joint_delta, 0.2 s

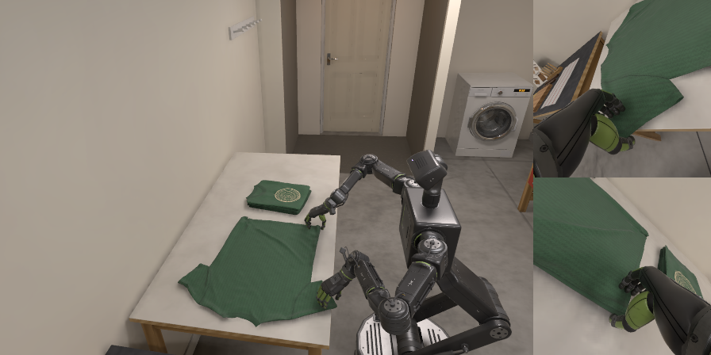R joints 95 57 -107 118 -132 64 -103, 495 -229 21, 2 0 -100, 100 -5 2, 52, tips 15 13 124, 22 80 125, 4 80 125, -13 80 122, -28 83 109. L joints 80 63 -93 136 40 -92 100, 407 249 20, 2 1 -100, -91 -42 -3, 52, tips 15 -14 124, 21 -80 125, 4 -81 125, -12 -81 122, -28 -83 109. Torso joints 313. Base. Camera 401 1320 1201, 19 -85 -49, -98 -18 -6

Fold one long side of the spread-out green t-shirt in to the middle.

R498499500498498498500501t500501500i500500500m500499500r500500500l500500500 L499500499500498501500501t500501500i500500500m500500500r500499500l500500500 B500500500
